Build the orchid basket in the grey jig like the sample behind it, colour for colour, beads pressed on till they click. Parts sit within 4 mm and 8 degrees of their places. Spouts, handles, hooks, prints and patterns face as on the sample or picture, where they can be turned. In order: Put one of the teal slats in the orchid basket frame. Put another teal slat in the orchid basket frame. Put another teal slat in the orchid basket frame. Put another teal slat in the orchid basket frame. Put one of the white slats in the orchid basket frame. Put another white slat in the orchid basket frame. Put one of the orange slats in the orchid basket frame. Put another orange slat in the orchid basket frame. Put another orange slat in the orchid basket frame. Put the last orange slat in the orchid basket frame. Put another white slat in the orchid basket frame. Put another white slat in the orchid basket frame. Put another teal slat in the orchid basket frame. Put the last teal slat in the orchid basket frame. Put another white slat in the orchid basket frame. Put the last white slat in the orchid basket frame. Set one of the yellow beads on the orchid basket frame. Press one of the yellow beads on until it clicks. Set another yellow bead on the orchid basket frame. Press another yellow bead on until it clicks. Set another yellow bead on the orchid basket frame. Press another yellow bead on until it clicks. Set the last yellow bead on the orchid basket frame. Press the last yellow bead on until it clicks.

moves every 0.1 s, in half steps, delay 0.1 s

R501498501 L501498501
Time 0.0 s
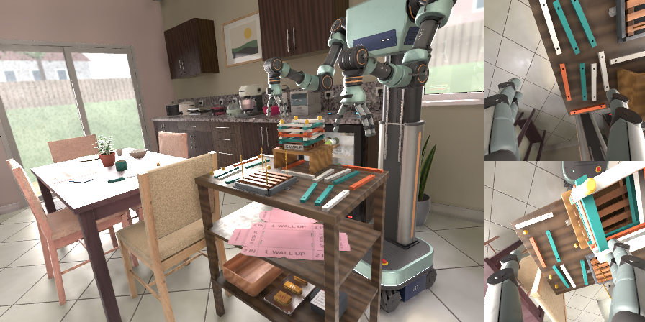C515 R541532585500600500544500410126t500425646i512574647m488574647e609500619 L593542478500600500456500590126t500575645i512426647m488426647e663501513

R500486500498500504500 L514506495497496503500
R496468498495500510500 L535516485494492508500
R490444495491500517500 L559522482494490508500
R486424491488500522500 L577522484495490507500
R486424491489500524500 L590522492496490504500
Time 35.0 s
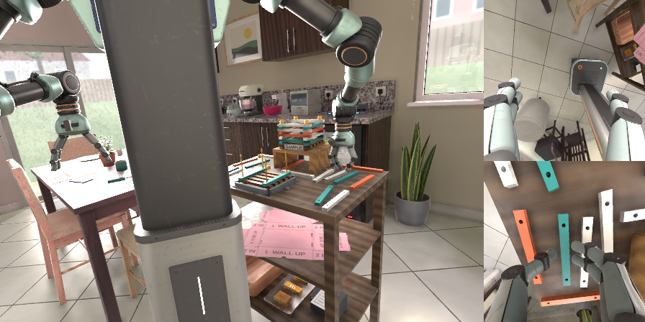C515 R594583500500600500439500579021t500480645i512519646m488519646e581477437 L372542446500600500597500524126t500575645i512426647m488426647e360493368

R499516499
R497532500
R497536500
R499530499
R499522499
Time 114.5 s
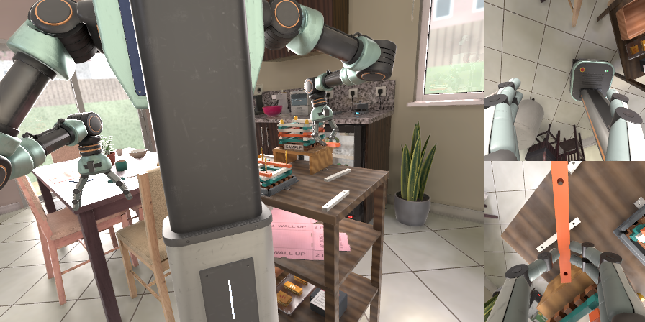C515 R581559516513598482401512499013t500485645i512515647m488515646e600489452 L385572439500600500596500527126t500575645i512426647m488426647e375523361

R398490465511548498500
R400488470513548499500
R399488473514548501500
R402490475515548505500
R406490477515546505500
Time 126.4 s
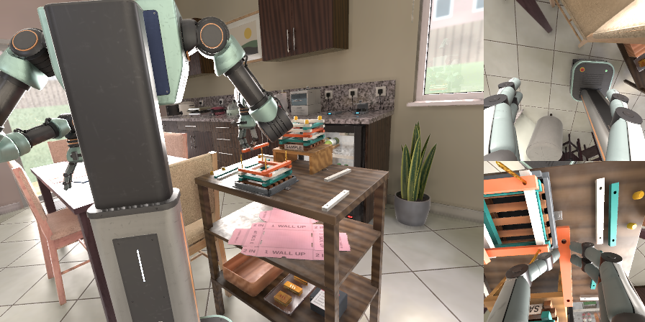C515 R503561538501600501431500572013t500485645i512515646m488515646e527528466 L344572488500600500600500510126t500575645i512426647m488426647e320523413

R477466413499498501500
R478474420499496501500
R484492441
R489504464
R494504484
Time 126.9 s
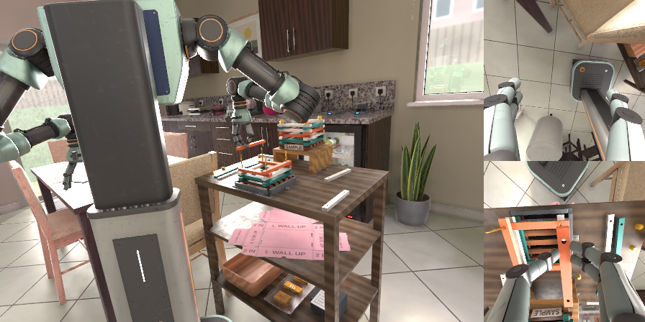C515 R498554516501600500429500570013t500485645i512515646m488515646e545513454 L344572488500600500600500510126t500575645i512426647m488426647e320523413

hold
hold
hold
hold
R500498500
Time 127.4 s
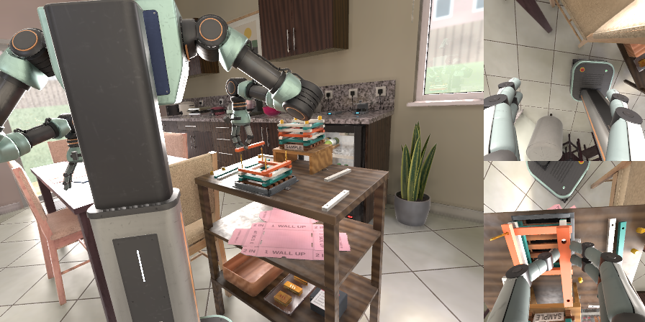C515 R497555514500600500429500570013t500485645i512515646m488515646e546512453 L344572488500600500600500510126t500575645i512426647m488426647e320523413

hold
hold
hold
R501502499
R501506499
R500506497501502499500
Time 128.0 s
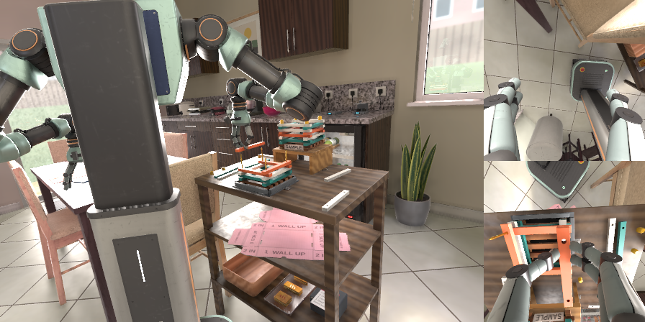C515 R497555514500600500429500570013t500485645i512515646m488515646e546512453 L344572488500600500600500510126t500575645i512426647m488426647e320523413

R500506497
R500506497
R501508499501500499500
R501510499
R500508497
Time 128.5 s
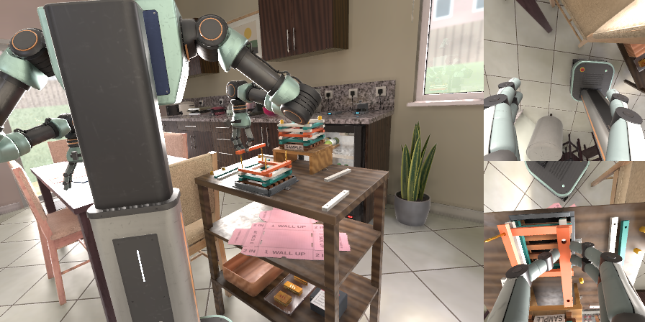C515 R498558514501600501429500571013t500485645i512515646m488515646e544514451 L344572488500600500600500510126t500575645i512426647m488426647e320523413

R500508497
R500510497
hold
hold
hold
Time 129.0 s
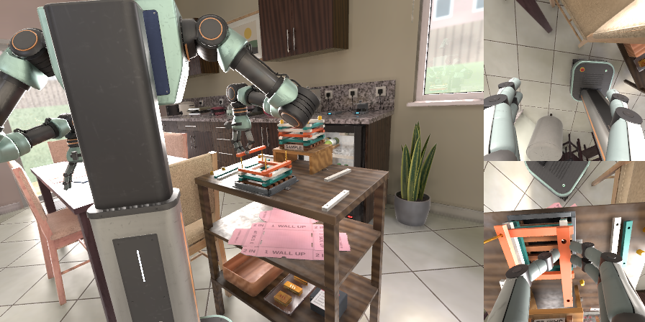C515 R498560514501600501430500571013t500485645i512515646m488515646e542517449 L344572488500600500600500510126t500575645i512426647m488426647e320523413

hold
R500530500500502500500
R500560500
R497560497
R499544496t500509497i500492498m500492498
R501524499t500503499i500497499m500497499
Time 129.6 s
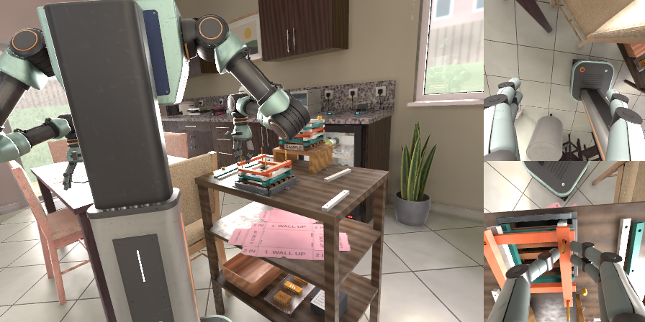C515 R497571514501600501430500572013t500485645i512515646m488515646e533524444 L344572488500600500600500510126t500575645i512426647m488426647e320523413

R500512500t500499500i500501500m500501500
R500504500t500498500i500502500m500502500
Rt500497500i500503500m500504500
Rt500496500i500504500m500505500
Rt500495500i500504500
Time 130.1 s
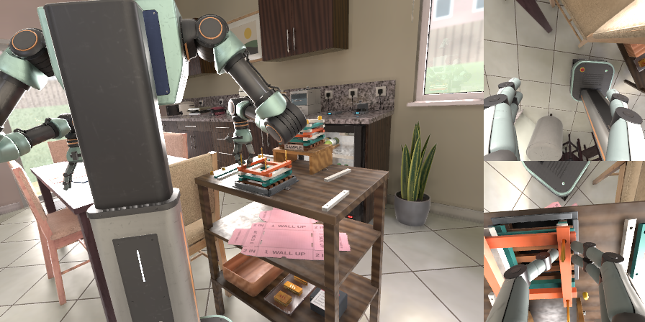C515 R497573514501600501430500572019t500482646i512518647m488518647e530526442 L344572488500600500600500510126t500575645i512426647m488426647e320523413

hold
hold
R500476497
R501452499
R500444500500506500500
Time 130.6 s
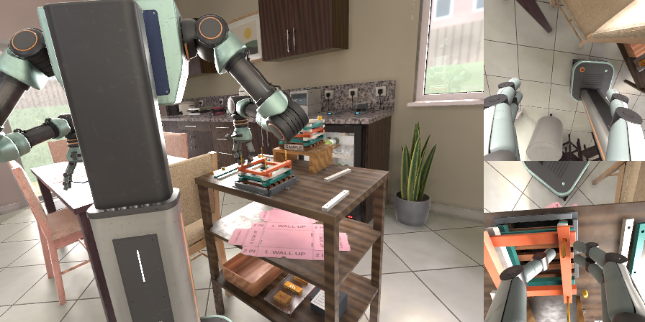C515 R497570514501600501430500572027t500477646i512521647m488522647e532525443 L344572488500600500600500510126t500575645i512426647m488426647e320523413

R500446503500512500500t500501500i500499500m500499500
R501444504500520500500t500505499i500496499m500496499
R502438509500530500500t500503500i500498500m500497500
R502426514499538501500t500505499i500496499m500496499
R502418520500544503500t500499500i500499500m500499500
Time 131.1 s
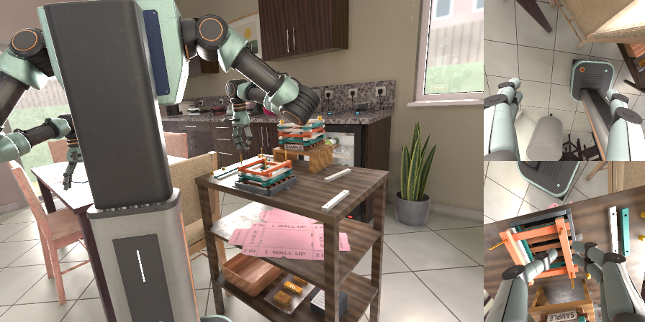C515 R498556515502600501442500581021t500481645i512519646m488519646e543515453 L344572488500600500600500510126t500575645i512426647m488426647e320523413

R501424513501542501500t500499500i500501500
R498430504500536500500i500501500m500501500
R497446497500528500500
R497460494500518500500
R499478496500510500500
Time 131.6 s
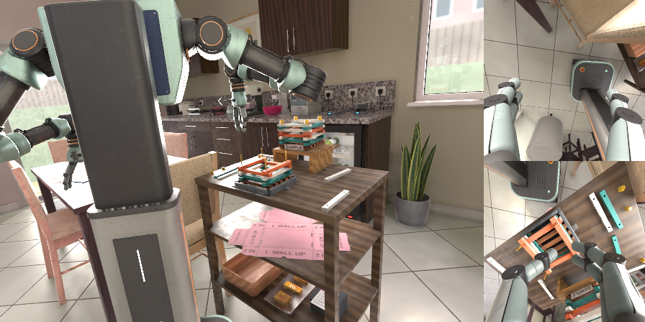C515 R498536518501600501474499597021t500481645i512519646m488519646e553500465 L344572488500600500600500510126t500575645i512426647m488426647e320523413

hold
hold
hold
hold
R499498496
hold
